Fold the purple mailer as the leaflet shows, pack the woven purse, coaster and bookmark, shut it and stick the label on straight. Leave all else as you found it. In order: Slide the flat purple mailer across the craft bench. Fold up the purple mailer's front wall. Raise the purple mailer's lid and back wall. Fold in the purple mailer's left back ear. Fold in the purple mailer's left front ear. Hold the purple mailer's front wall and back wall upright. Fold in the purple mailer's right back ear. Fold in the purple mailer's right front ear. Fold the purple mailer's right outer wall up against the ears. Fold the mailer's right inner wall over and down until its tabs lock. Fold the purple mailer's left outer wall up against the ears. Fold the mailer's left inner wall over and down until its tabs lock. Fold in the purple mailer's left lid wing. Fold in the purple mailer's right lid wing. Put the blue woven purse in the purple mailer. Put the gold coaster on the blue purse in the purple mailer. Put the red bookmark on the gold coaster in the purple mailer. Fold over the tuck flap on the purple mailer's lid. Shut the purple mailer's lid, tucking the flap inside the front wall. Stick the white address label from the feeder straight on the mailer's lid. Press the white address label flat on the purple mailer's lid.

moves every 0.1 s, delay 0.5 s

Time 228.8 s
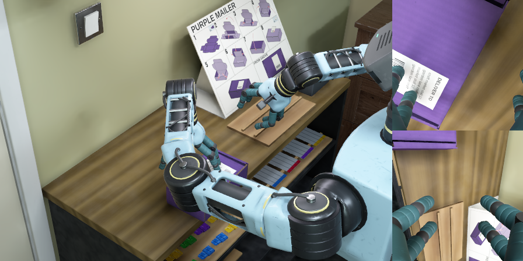C537 R538726575456583534435444551054t519465631i519535631m481535631r481465631e633693583 L499751545512599496404513526112t519578623i519426626m481432629r481578623e497700470

Li500502501
Lm500503501
hold
Li500503502m500504502
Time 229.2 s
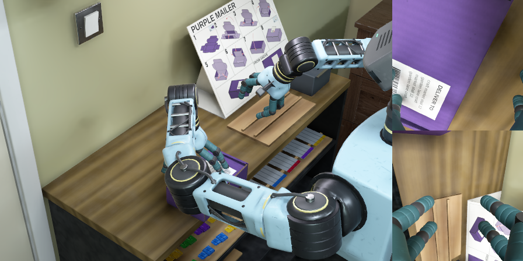C537 R538725579458585532433447552054t519465631i519535631m481535631r481465631e634692583 L498754545514599496405514528112t519578623i519421623m481421623r481578623e497701470

Lm500505502
Li500504502m500505503
Lm500505503
Li500504502m500506503
Li500504503m500506504
R501499498
Li500505503m500506504
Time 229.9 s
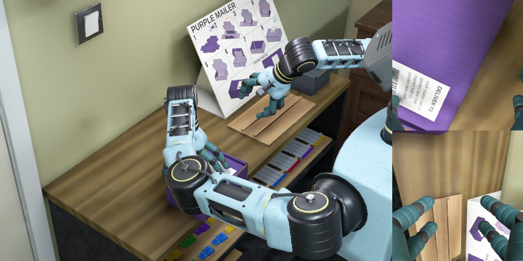C537 R538725579458584533433446552054t519465631i519535631m481535631r481465631e634693583 L499755545514599496405515528112t519578623i519421623m481420622r481578623e497702471

Lm500507504
Lm500507504
Lm500507504
Lm500508504
L499498499i500505503m500508505
L500490499
L499481497501498502500
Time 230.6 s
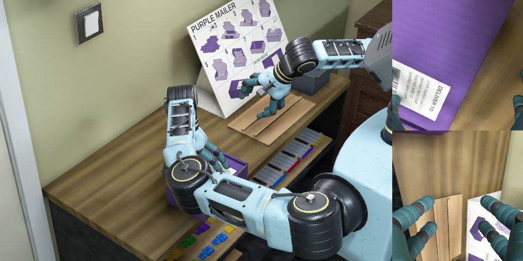C537 R539725579458584533433446552054t519465631i519535631m481535631r481465631e634692583 L499755545515599496405515528112t519578623i519421623m481421623r481578623e498702471

L497472493501496502500i500502501
L491467486500492501500i500498499m500499499
L483466477500486501500i500497498m500495497
L476469469500481500500i500497498
R500500499 L472470465500478500500
L471472461500478500500e481492463
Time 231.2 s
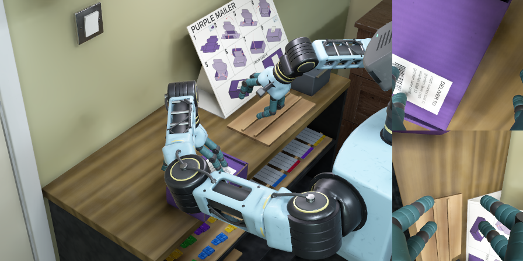C537 R539725579458584533433447552054t519465631i519535631m481535631r481465631e634692583 L498750544513599496405514526112t519578623i519426626m481427627r481578623e496700469

L472473457500477499500m500499499e482492460
L474475453500477499500m500499499e483491456
L475476449500477499500
L478479450499479500500
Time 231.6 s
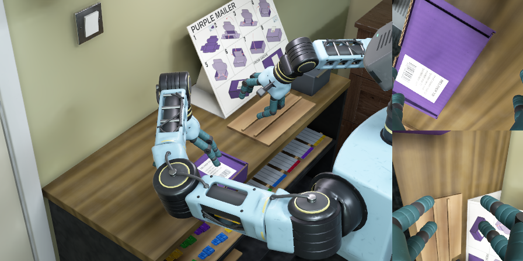C537 R539725579458584533433446552054t519465631i519535631m481535631r481465631e634692583 L491739536513599500401513507112t519578623i519423624m481423625r481578623e490697460

L482482456499482500500
L488488467499487500500
L493493482
L497497492499497499500
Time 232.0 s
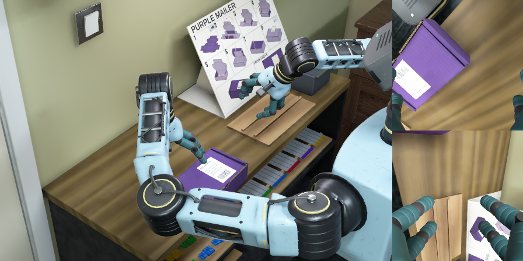C537 R539725579458584533433446552054t519465631i519535631m481535631r481465631e634693583 L482730521513599504403513481112t519578623i519422624m481422624r481578623e483694445

L500499498
hold
L501500499500500500500
L501500499
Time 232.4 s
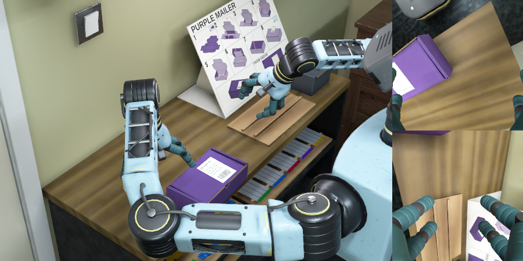C537 R539725579458584533433446552054t519465631i519535631m481535631r481465631e634693583 L476725509512599506408513464112t519578623i519422624m481422624r481578623e481693433

hold
hold
hold
hold
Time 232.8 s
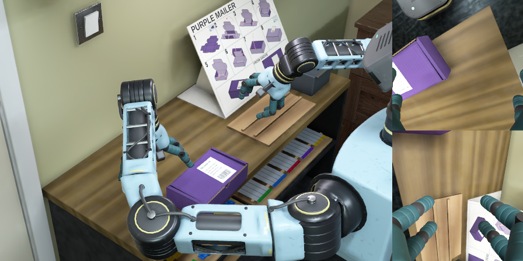C537 R539725579458584533433446552054t519465631i519535631m481535631r481465631e634693583 L476725509513599505408514463112t519578623i519422624m481422624r481578623e481693433

hold
L501499499
hold
hold
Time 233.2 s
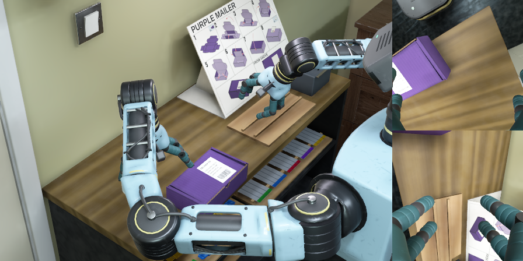C537 R539725579458584533433446552054t519465631i519535631m481535631r481465631e634693583 L476725508512599505408513463112t519578623i519422624m481422624r481578623e481693433

hold
hold
hold
hold
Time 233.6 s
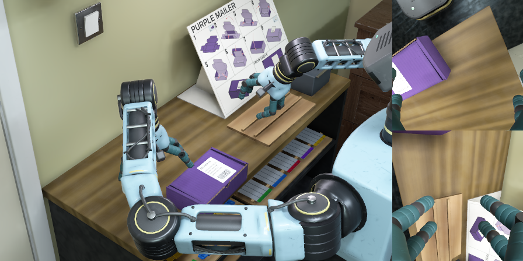C537 R539725579458584533433446552054t519465631i519535631m481535631r481465631e634693583 L476725508512599505408514463112t519578623i519422624m481422624r481578623e481693433

done
